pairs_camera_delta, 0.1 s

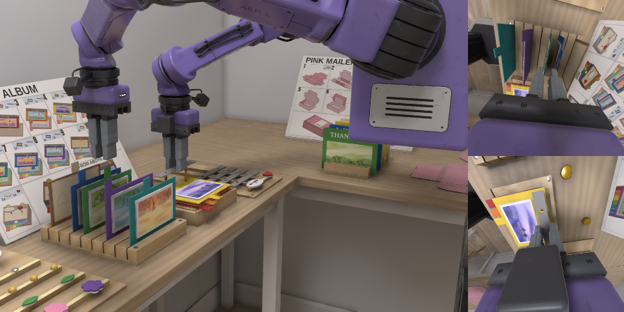R -127 18 1204, -1 97 26, -89 -13 44, 17. L -239 -8 1011, -1 97 26, -89 -12 44, 15. Base. Camera 400, 1 -96 -26

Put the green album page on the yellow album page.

R: position x=+0 y=+6 z=+2 grip=-17 | L: position x=+0 y=+25 z=+6 rotation rx=+0.1 ry=+0.0 rz=+0.1 | base forward=+0 left=+0 turn_left=+0.0
